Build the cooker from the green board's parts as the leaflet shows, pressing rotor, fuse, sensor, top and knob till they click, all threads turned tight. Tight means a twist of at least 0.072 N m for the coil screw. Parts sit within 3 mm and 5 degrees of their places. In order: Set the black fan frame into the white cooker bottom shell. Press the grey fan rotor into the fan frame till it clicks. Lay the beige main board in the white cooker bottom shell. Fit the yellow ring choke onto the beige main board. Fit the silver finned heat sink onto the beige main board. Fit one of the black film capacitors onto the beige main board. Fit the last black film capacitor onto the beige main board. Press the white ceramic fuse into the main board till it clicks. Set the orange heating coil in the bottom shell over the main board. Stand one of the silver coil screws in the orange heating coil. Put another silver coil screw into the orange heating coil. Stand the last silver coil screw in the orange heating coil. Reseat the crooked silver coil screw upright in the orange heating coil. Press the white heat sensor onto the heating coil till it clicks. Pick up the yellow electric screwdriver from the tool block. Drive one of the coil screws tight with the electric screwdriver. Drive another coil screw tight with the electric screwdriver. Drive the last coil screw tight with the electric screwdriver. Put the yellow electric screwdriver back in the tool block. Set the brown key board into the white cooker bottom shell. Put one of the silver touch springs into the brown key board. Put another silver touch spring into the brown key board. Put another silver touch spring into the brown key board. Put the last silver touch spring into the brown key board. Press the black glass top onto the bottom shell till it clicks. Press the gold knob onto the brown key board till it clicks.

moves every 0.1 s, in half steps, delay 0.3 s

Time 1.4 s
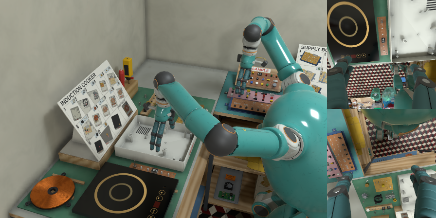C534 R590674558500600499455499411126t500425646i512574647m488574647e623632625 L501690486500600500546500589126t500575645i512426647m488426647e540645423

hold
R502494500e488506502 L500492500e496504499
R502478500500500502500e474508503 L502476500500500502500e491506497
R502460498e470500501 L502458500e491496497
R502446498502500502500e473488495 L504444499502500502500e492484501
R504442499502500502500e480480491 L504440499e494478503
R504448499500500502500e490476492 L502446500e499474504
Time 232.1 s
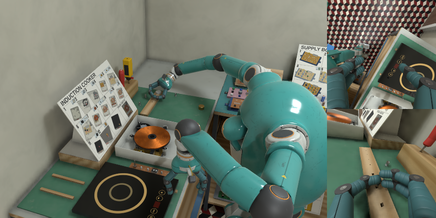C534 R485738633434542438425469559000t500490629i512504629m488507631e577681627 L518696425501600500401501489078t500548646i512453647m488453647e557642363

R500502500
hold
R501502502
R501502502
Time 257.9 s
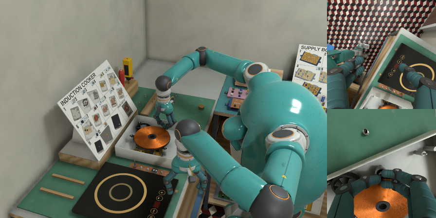C534 R502732555504600497579495438000t500490630i512508631m488505629e549666613 L518696425501600500401501489078t500548646i512453647m488453647e557642363

hold
hold
hold
hold
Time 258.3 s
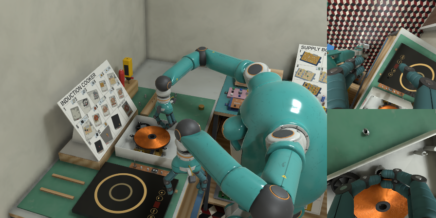C534 R502732555504600497579495438000t500490630i512508631m488505629e549666613 L518696425501600500401501489078t500548646i512453647m488453647e557642363

hold
hold
R500498500
hold
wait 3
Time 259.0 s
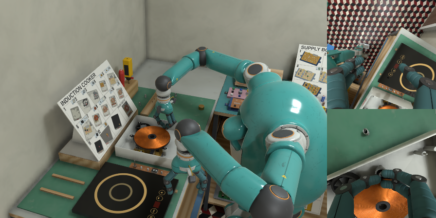C534 R502732555504600497579495438000t500490630i512508631m488505629e549666613 L518696425501600500401501489078t500548646i512453647m488453647e557642363

R500502500
hold
R500504500
hold
R500500500
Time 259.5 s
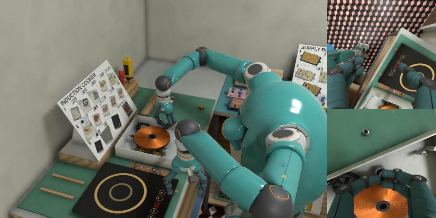C534 R502732555504600497579495438000t500490630i512508631m488505629e549666613 L518696425501600500401501489078t500548646i512453647m488453647e557642363

hold
hold
hold
hold
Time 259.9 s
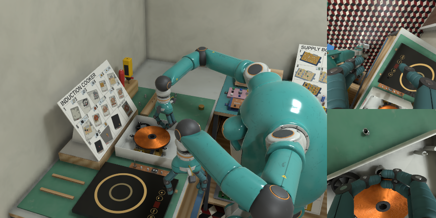C534 R502732555504600497579495438000t500490630i512508631m488505629e549666613 L518696425501600500401501489078t500548646i512453647m488453647e557642363

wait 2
R502498499
R501498497
hold
R499500498
